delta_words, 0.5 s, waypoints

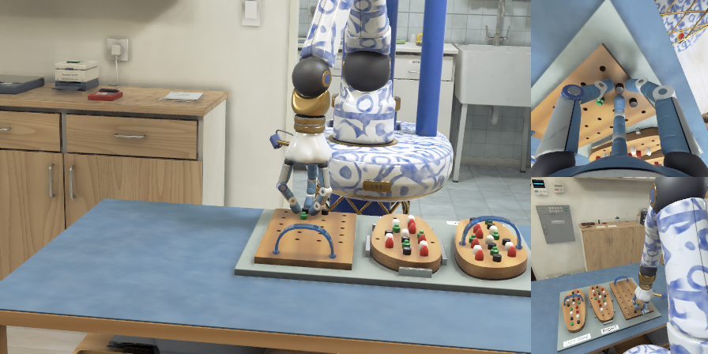R 92 430 1534, 0 100 -1, 97 0 24, 21, tips 0 -18 146, 16 9 146, -16 9 146. Base. Camera 1269, 1 24 97, 100 -3 0

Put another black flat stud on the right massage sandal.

R down 2 close 13t500508500i495497500m507497500 B500500500
